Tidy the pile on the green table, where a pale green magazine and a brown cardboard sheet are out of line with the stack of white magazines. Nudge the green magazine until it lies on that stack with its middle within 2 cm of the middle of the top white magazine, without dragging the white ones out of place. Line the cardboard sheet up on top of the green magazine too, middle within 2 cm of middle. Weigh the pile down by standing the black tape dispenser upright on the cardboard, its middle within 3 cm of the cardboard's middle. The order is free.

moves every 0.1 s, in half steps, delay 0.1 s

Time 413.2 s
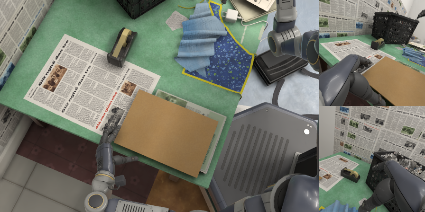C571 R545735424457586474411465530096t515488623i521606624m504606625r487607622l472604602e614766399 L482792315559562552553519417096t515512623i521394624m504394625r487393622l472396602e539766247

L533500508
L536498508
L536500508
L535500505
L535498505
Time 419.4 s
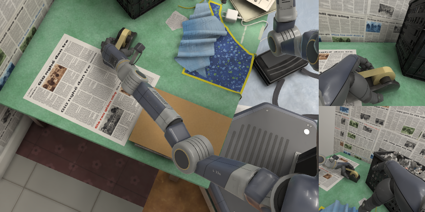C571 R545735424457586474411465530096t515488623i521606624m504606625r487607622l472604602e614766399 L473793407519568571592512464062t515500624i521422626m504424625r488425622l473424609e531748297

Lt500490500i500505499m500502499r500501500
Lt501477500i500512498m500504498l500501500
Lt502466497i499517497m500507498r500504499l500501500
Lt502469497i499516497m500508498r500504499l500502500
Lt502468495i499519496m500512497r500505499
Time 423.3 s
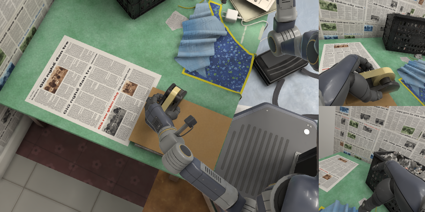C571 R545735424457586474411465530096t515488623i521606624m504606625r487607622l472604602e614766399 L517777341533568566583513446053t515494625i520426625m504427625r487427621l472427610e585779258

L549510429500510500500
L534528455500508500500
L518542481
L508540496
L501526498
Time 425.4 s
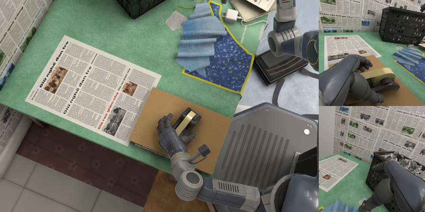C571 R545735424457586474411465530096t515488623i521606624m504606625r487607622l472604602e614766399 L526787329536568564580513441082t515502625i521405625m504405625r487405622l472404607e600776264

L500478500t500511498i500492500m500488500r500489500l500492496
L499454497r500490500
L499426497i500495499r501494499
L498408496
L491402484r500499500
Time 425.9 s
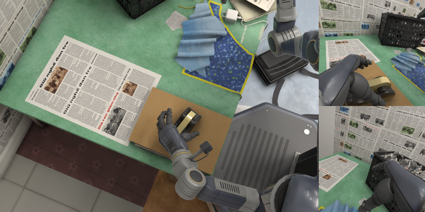C571 R545735424457586474411465530096t515488623i521606624m504606625r487607622l472604602e614766399 L526771328536568564580513441096t515512623i521395625m504394626r488394621l472396602e593778261

L485406473
L484426470
L488450475
L493474485
hold
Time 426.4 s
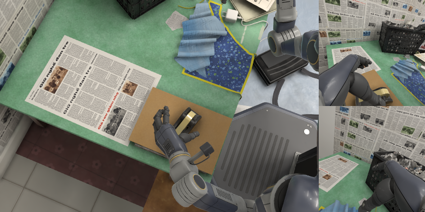C571 R545735424457586474411465530096t515488623i521606624m504606625r487607622l472604602e614766399 L522754322536568564580513441096t515512623i521395624m504394626r487393622l472396602e575779256

hold
hold
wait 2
L498502499
hold
hold
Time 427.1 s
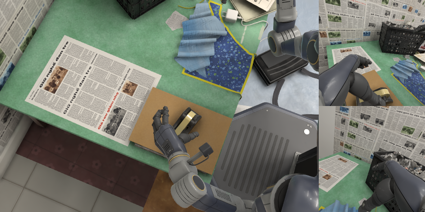C571 R545735424457586474411465530096t515488623i521606624m504606625r487607622l472604602e614766399 L522754322536568564580513441096t515512623i521395624m504394626r487393622l472396602e575779256

hold
hold
hold
hold
hold
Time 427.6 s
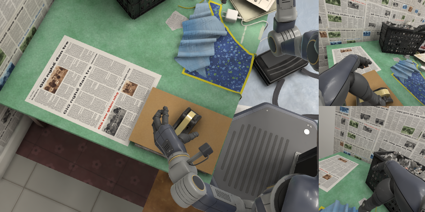C571 R545735424457586474411465530096t515488623i521606624m504606625r487607622l472604602e614766399 L522754322536568564580513441096t515512623i521395624m504394626r487393622l472396602e576779256

hold
hold
hold
hold
hold
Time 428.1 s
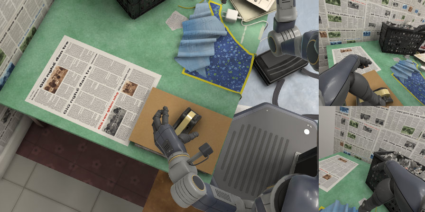C571 R545735424457586474411465530096t515488623i521606624m504606625r487607622l472604602e614766399 L522754322536568564580513441096t515512623i521395624m504394626r487393622l472396602e576779256

done
